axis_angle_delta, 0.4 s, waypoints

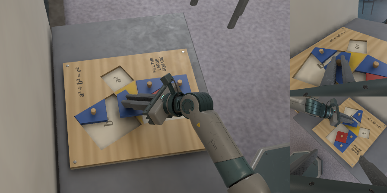R 433 -311 1083, 35 25 -90, 53 -84 -3, 128. L 704 -212 862, 62 -58 -53, -69 -73 0, 14. Camera 825 565 1955, -13 -58 -81, -98 21 0

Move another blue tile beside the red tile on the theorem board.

right position: 0.0 0.0 0.0; rotation: -0.84 -0.51 -0.20 0.1
left position: -6.8 2.2 -0.7; rotation: -0.52 -0.41 -0.75 0.3; gripper: 0.0
